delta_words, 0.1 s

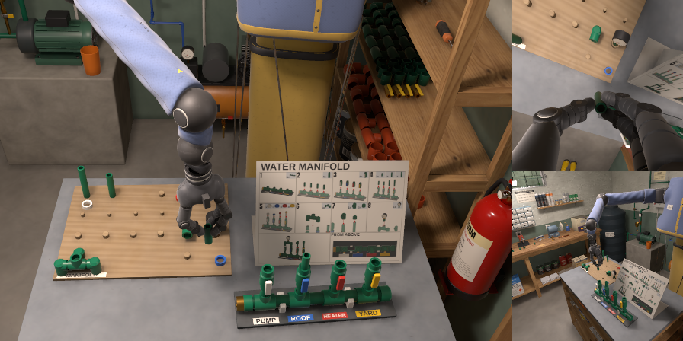R -73 1044 920, 7 100 3, 92 -8 38, 8, tips 0 -15 176, 15 15 177, -15 16 178. Base. Camera 2092, 3 68 73, 100 -5 0

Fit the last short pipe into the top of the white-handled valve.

R right 46 up 13 near 27 tipaway 0 close 8t500503499i500498500m500497499 B500500500
